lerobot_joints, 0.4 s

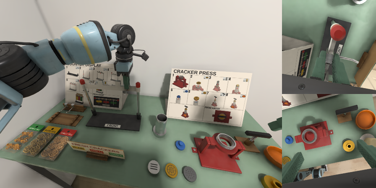R joints 141 76 -82 123 -83 100 -132, 430 -363 272, 31 0 -95, -1 -100 0, 110. L joints 136 21 -93 66 -77 99 -40, 613 150 241, 1 1 -100, -100 -7 -1, 14. Torso joints 374. Base. Camera 212 14 492, 80 13 -59, 17 -99 0
{"right_j1.pos": 141.0, "right_j2.pos": 75.9, "right_j3.pos": -81.7, "right_j4.pos": 123.4, "right_j5.pos": -82.7, "right_j6.pos": 99.7, "right_j7.pos": -131.6, "right_grip.pos": 100, "left_j1.pos": 136.1, "left_j2.pos": 21.0, "left_j3.pos": -93.4, "left_j4.pos": 65.8, "left_j5.pos": -77.3, "left_j6.pos": 98.8, "left_j7.pos": -40.5, "left_grip.pos": 13, "t1.pos": 374.2, "forward.pos": 0.0, "left.pos": 0.0, "turn_left.pos": 0.0}

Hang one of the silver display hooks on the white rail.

{"right_j1.pos": 141.0, "right_j2.pos": 75.9, "right_j3.pos": -81.7, "right_j4.pos": 123.4, "right_j5.pos": -82.7, "right_j6.pos": 99.7, "right_j7.pos": -131.6, "right_grip.pos": 100, "left_j1.pos": 135.9, "left_j2.pos": 21.1, "left_j3.pos": -93.5, "left_j4.pos": 66.0, "left_j5.pos": -77.4, "left_j6.pos": 98.6, "left_j7.pos": -40.4, "left_grip.pos": 33, "t1.pos": 374.2, "forward.pos": 0.0, "left.pos": 0.2, "turn_left.pos": 0.0}
